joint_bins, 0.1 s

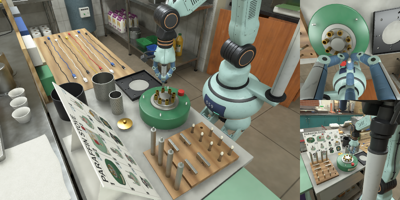R joints 12 -3 116 2 57 115, 350 -72 164, 0 0 -100, -62 -79 0, 5, tips 0 -12 145, 8 5 144, -8 5 144. Torso joints 216. Base. Camera 789 478 627, -43 -64 -64, -83 56 0

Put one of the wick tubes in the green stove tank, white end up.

128 128 128 128 127 128 0 128 128 128 128 128 128 128 128 128 128 128 128 128
